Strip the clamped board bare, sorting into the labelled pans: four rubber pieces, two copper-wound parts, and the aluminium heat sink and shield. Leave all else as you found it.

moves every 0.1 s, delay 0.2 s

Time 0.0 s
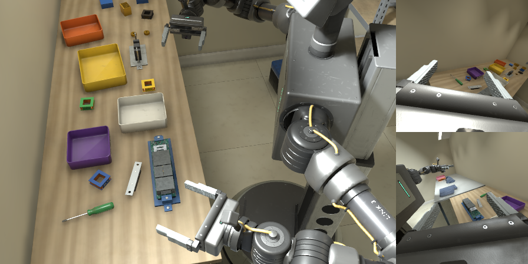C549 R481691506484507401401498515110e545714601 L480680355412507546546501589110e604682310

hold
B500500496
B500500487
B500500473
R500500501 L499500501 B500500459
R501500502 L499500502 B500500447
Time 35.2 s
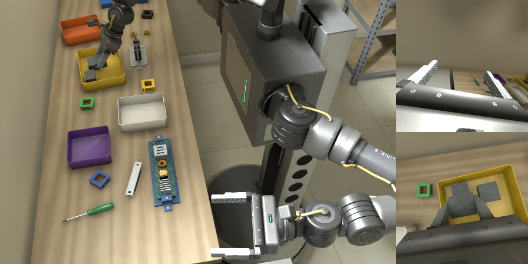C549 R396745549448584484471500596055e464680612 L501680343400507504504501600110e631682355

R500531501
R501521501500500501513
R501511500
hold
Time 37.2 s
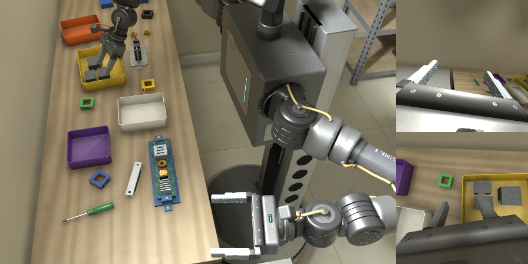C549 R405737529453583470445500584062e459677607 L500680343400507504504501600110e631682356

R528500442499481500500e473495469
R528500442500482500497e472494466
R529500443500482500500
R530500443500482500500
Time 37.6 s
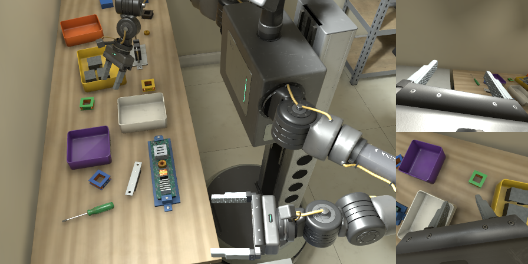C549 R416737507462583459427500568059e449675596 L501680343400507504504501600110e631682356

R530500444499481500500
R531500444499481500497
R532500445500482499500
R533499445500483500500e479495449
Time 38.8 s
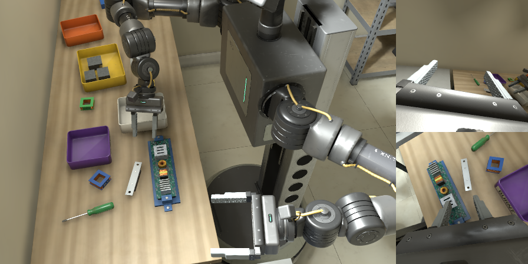C549 R454738445498583444400500503052e429676538 L501680343400507504504501600110e631682356

R526508461499488500500
R519507471500491500500
R510505484
R504502494
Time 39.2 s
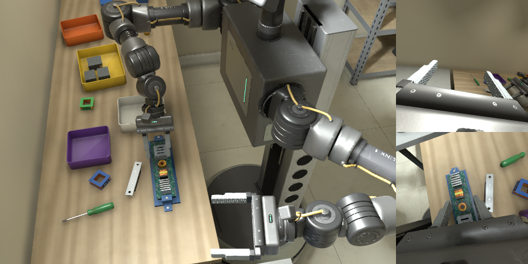C549 R464741429508583444401500485052e430679521 L501680343400507504504501600110e631682356

hold
hold
hold
R500509497
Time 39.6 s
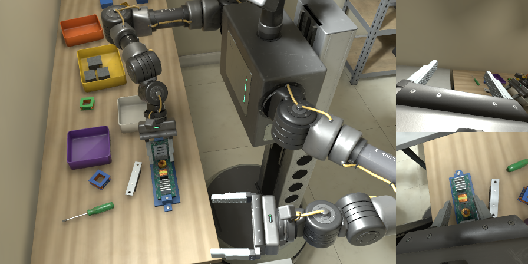C549 R466741427509583444401500484052e430679519 L501680343400507504504501600110e631682356

R501518493
R502526490
R502525489499500500500
R501521492
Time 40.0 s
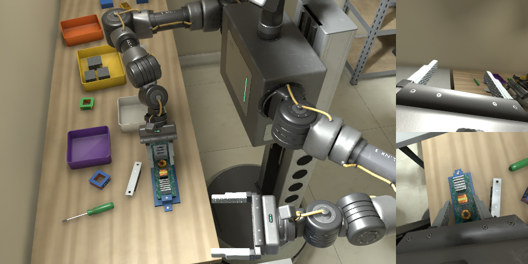C549 R466747425509583444401500484052e431684517 L501680343400507504504501600110e631682356

R501515494500500500460
R500508497500500500460
R501504499500500500460
R500502500500500500460
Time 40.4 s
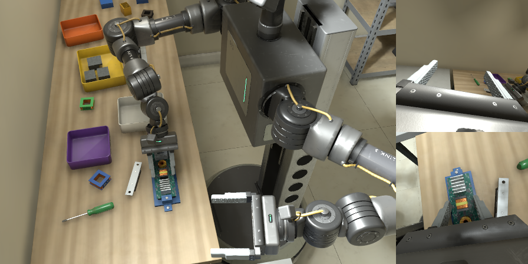C549 R466753422509582444401500484043e432690515 L501680343400507504504501600110e631682356

R500500501500500500471
hold
hold
hold
hold
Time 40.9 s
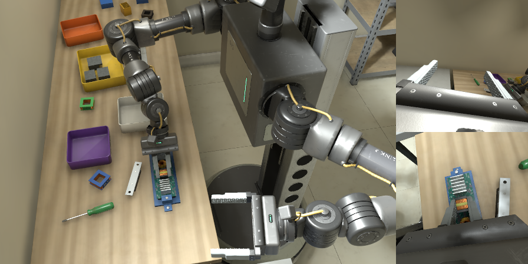C549 R466754422509582444401500484025e432690515 L501680343400507504504501600110e631682356

hold
R500495501
R500489501
R500475501
R498465503500501500500
R490462513500505500500
R480466527500511500500
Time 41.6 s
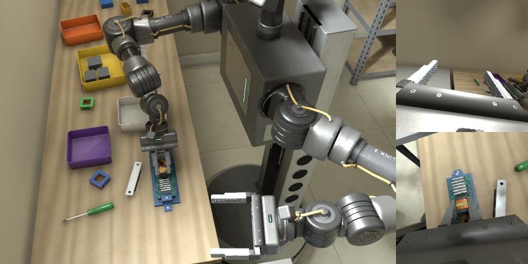C549 R466746423509582444401500484025e431684516 L501680343400507504504501600110e631682356

R471476541500517500500
R467486548499520500500e495482548
R465495552499520500500
R464498552500519500500
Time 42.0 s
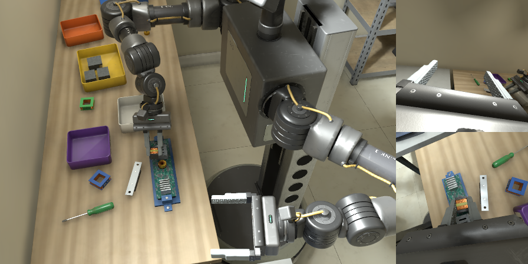C549 R456736436498582443400500504025e429675529 L501680343400507504504501600110e631682356

R463500554501518500500
R462500555500517501500
R463500556500517501500
R465500556500517500500
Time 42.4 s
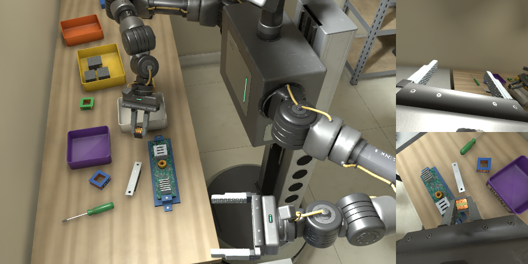C549 R442736456484582445404500527025e430674551 L501680343400507504504501600110e631682356

R466500557500518500500
R468500557500518500500e519497555
R470500559500518500500
R472500561500517500500
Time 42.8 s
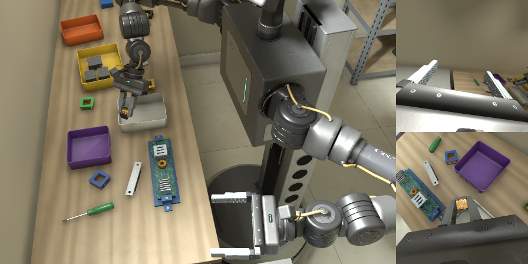C549 R429736478471582450413500549025e435674572 L501680343400507504504501600110e631682356

R474500562500517500500
R476500563500518501500
R478500563500518501500
R480500563500518500500
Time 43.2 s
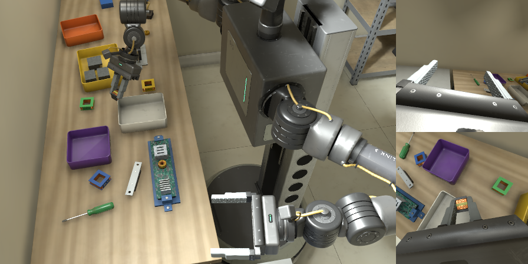C549 R419736502461581457426500568025e446675592 L500680343400507504504501600110e631682356

R481500564500518500500
R484500565500518500500e538499537
R487500565500517501500
R488499566500517501500
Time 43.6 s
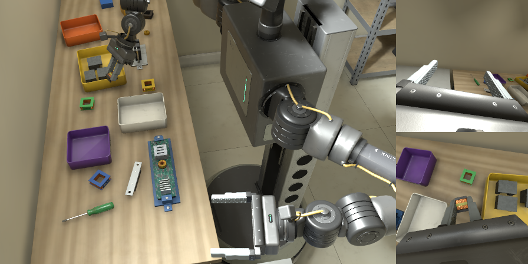C549 R412736526452581467444500583025e459677607 L501680343400507504504501600110e631682356

R490499566501517500500
R491500567500518500500
R491501566500518500500
R491502567500519500500
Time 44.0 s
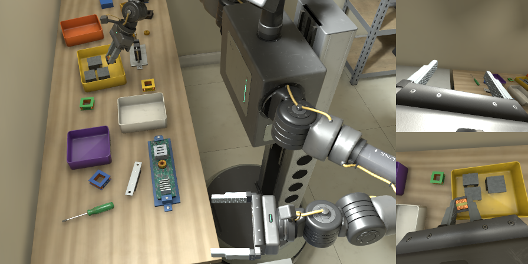C549 R408736551445581479464500593025e474678619 L501680343400507504504501600110e631682356

R490502566500520500500
R490503565500520501500
R489506563500518501500
R489509561501515500500
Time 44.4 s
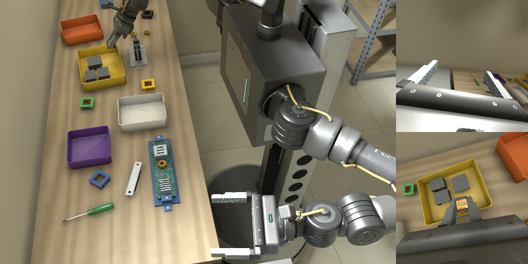C549 R404737576442581493489501599025e486680625 L501680343400507504504501600110e631682356

R489510551501511500500
R491510538500509500500
R494506520
hold
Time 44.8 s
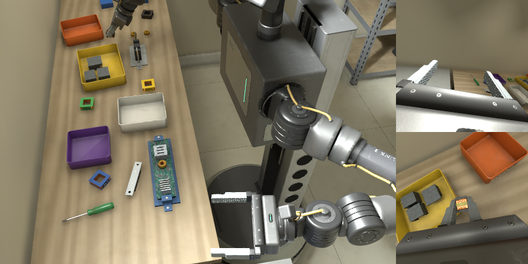C549 R400740596441581503505500600025e492681627 L501680343400507504504501600110e631682356

hold
hold
hold
hold
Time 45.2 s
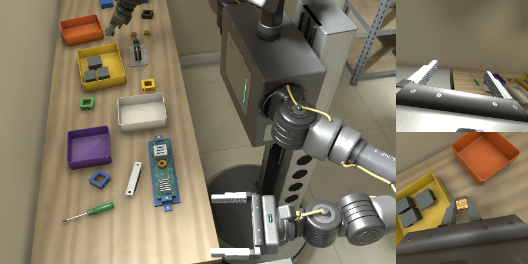C549 R399741598441581504507500600025e492681627 L501680343400507504504501600110e631682356

R500500499
hold
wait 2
R487500506
R473499513
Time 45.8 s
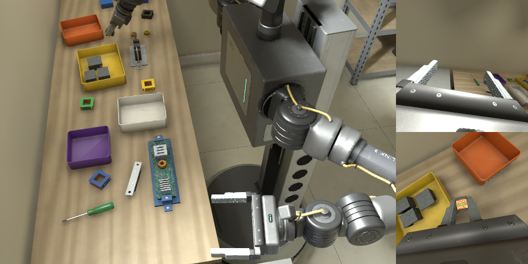C549 R399741598441581504507501600025e492681627 L501680343400507504504501600110e631682356

R457499521
R449500526e466497486
R445500528501501501500e461496482
R444499529e457495476
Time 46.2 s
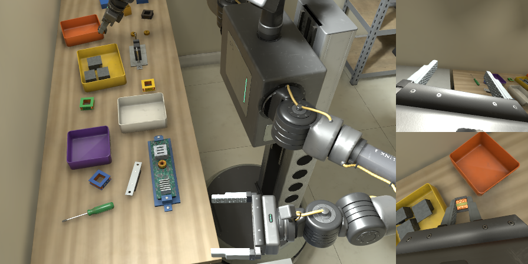C549 R385741605442581503507501600025e483681624 L501680343400507504504501600110e631682356

R444500529
R444502528
R451512525
R461523519
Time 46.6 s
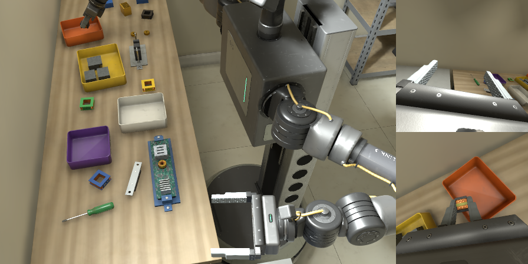C549 R364741616441581504508501600025e466679613 L501680343400507504504501600110e631682356

R478534512
R491538505
R499533502
R501523500500500500513
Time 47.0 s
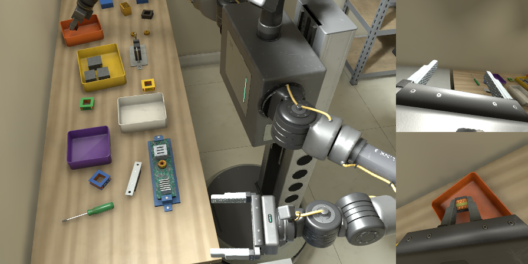C549 R354753621441581505508500600025e454685602 L500680343400507504504501600110e631682356

R501511500
R500504499
R500501499
hold
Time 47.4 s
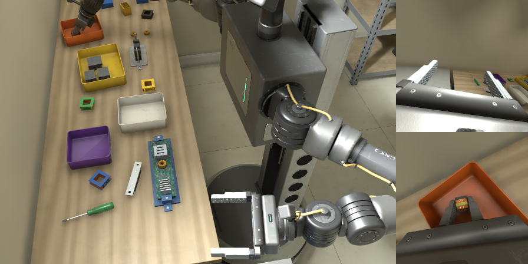C549 R354759621441581505508500600038e453688601 L500680343400507504504501600110e631682356

hold
hold
hold
hold
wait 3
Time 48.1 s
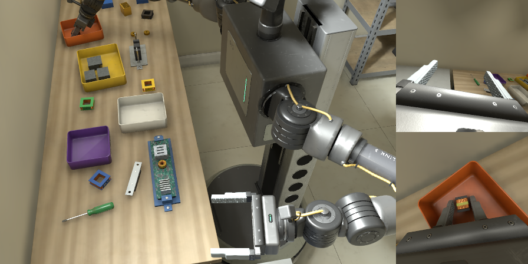C549 R354759621441581505508500600038e453689601 L501680343400507504504501600110e631682356

R501499501
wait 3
R500487500
R500472499
R503456494500497500500
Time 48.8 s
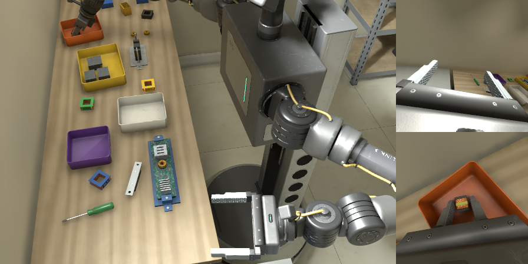C549 R354759621441581505508500600038e453688601 L501680343400507504504501600110e631682356

R508451485500493500500
R516459472500488500500
R523472459500484500503
R529486450500482500500
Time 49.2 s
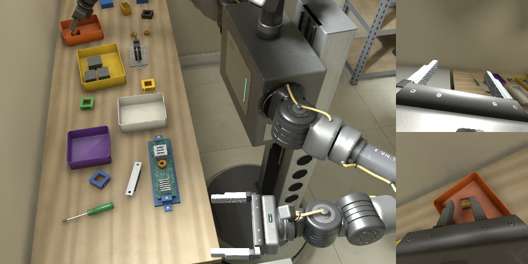C549 R356743618441580502503500600038e459679607 L501680343400507504504501600110e631682356

R530493445500482500500
R532498443500483499500
R532500443500484499500
R533501443499484499500
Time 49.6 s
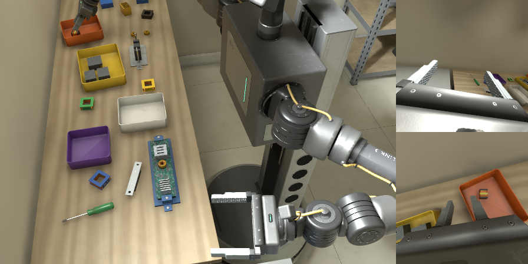C549 R366737599441580489480499598041e468678615 L501680343400507504504501600110e631682356

R532501443499484499500
R532501443499485499503e506498503
R532501443500485499500e502498501
R533501443500485499500e500497500
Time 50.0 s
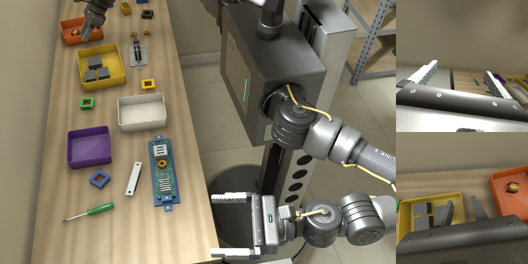C549 R378737578445581478461499592041e473679618 L501680343400507504504501600110e631682356

R533501444500485499500
R533501444499485499500
R532501444499485499500
R533501443500484499500
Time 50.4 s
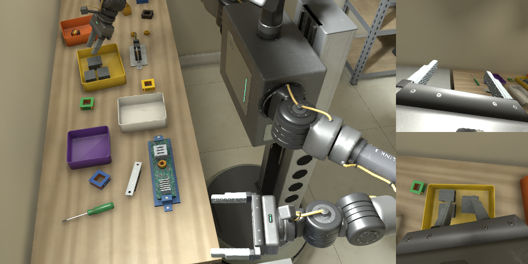C549 R391737557451581469444498583044e472678617 L501680343400507504504501600110e631682356

R533501444500484500503
R533501444500485500500e482497487
R533500445499485499500e479495483
R533499444500485499500
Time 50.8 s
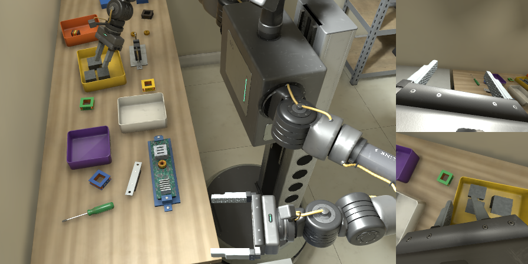C549 R403737536458581459429498570047e466678613 L501680343400507504504501600110e631682356

R533500445500485499500
R533500444500485500500
R532501446500485499500
R533500446500485500500e469495464
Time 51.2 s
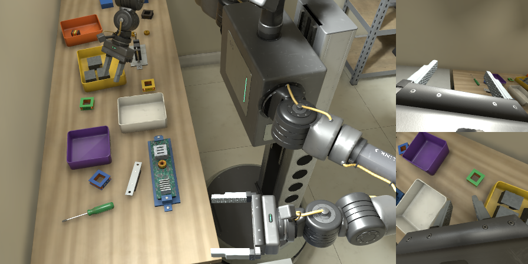C549 R416737514468582452416499555047e456677604 L501680343400507504504501600110e631682356

R533500445500485500503e469493461
R533500446500485500500
R533500446500485499500
R534499446500485499500
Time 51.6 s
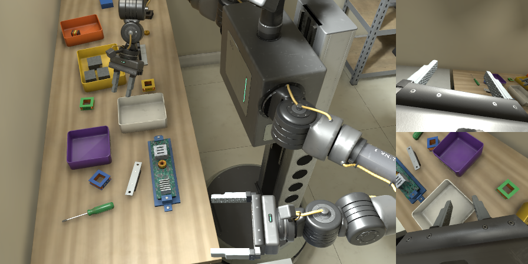C549 R429737494477582447407499537048e444675589 L501680343400507504504501600110e631682356

R534500446500485499500
R534500446500485500500
R534501446500484500500
R534502446500483500503e484500443
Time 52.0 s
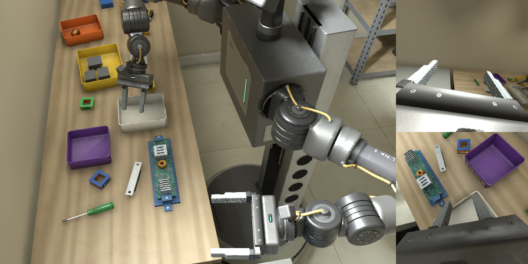C549 R441737473489582444402499519050e434674568 L500680343400507504504501600110e631682356

R533504447500482499500e489500440
R533506448500484500500
R532509451500487500500
R526507458499491500500
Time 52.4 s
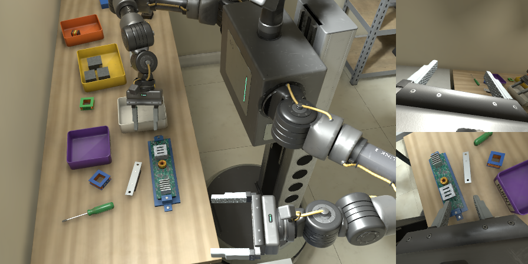C549 R454738453502583444400500496053e429674545 L501680343400507504504501600110e631682356

R518507470500494500500
R509505484500497500500
hold
hold
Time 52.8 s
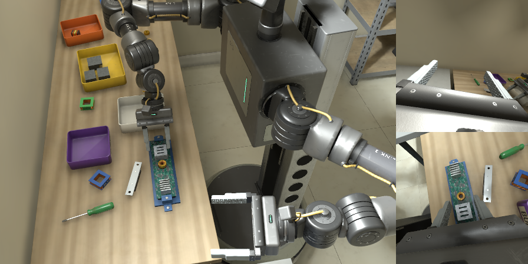C549 R463741438508583444401500485053e429677530 L501680343400507504504501600110e631682356

R500500501
hold
R501505499
R501513495
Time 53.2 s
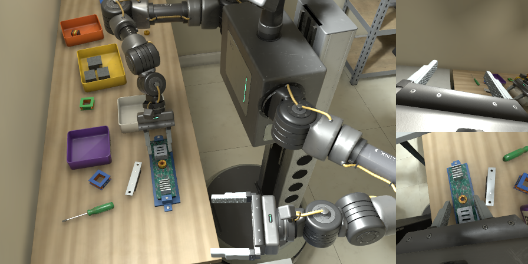C549 R464742437509583444401500484053e429677529 L501680343400507504504501600110e631682356

R502521491
R502525489
R502524490
R501518493
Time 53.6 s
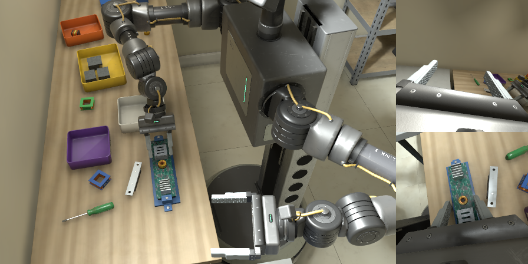C549 R464747435509583444401500484053e429683526 L501680343400507504504501600110e631682356

R501511496499499500460
R500506498499499500460
R500503500500500500460
R500501500500500500460
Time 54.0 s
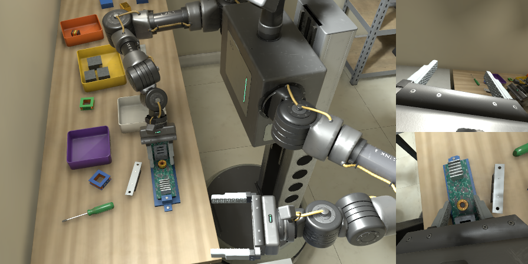C549 R465754432509582444401500483053e430688525 L501680343400507504504501600110e631682356

R500500500500500500466
hold
hold
hold
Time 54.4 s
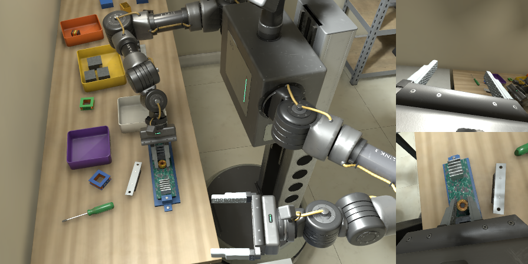C549 R465754432509582444401500484026e430688525 L501680343400507504504501600110e631682356

hold
R500495500
R500488500
R500474500
R499464503500501500500
R491463515500505500500
R481467530500510500500e498469532
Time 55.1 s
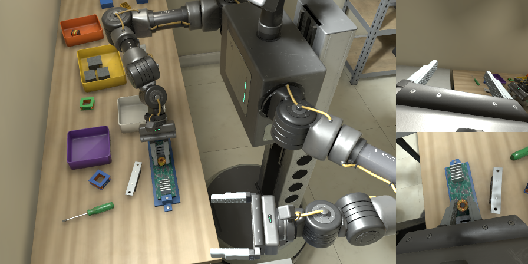C549 R464746432509582444401500484026e429682525 L501680343400507504504501600110e631682356

R472477544500515500500e499474547
R467487552500518500500
R466495555500518500500
R465498555500517500500
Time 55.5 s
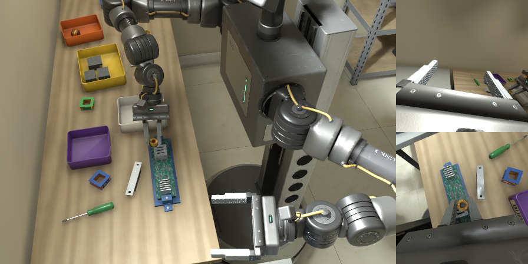C549 R455737447499582443400500501026e429672541 L501680343400507504504501600110e631682356

R466500555500516500500
R465500556500515500500
R466500557500514500500e520500563
R467500557500513500500
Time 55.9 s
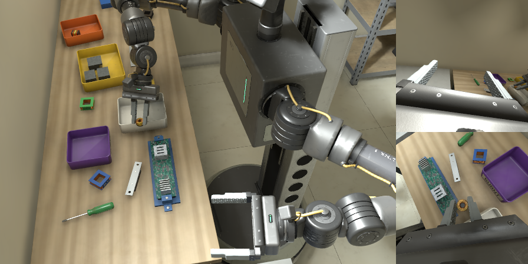C549 R442736468487582444403500523026e433673564 L501680343400507504504501600110e631682356

R468500557500513500500
R469501557500513500500
R469500558500513501500
R469500558500513501500
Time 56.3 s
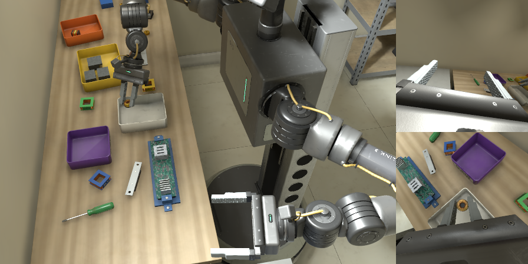C549 R429736490477582447408500539026e443674587 L501680343400507504504501600110e631682356

R469500558500514500500
R469500558500516500500e534500537
R470500559500517500500
R470500559500518501500
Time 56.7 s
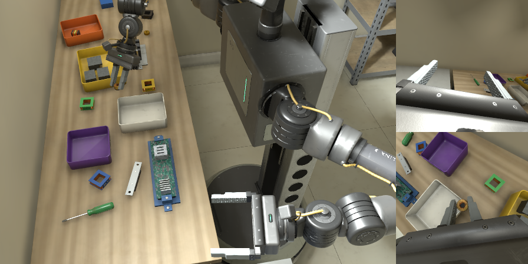C549 R418736512468581452417500556026e456676604 L501680343400507504504501600110e631682356

R471500560500517500500
R471500560500517500500
R471500560500516500500
R472500559501516501500
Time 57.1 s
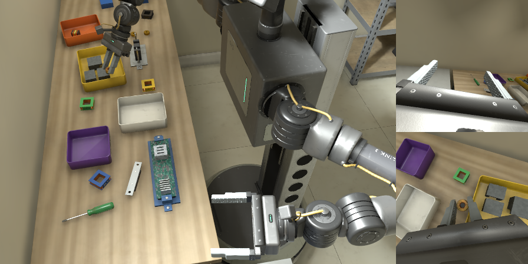C549 R406736535458581460432500573026e468678615 L501680343400507504504501600110e631682356

R472500560501516501500
R472500560500515501500
R472500561500515500500
R472500560500515500500
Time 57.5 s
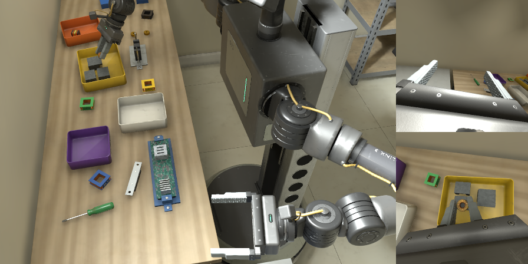C549 R395736558450581470448500586026e476679620 L501680343400507504504501600110e631682356

R472499560500516500500e507497502
R472500561500516501500
R473499561500516501500
R473501561501516501500
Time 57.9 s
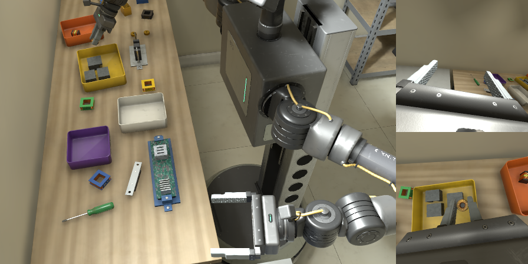C549 R385736581445581480466500594026e478678621 L501680343400507504504501600110e631682356

R472502561501518500500
R472504560500518500500
R473507559500516500500
R474509557501513501500
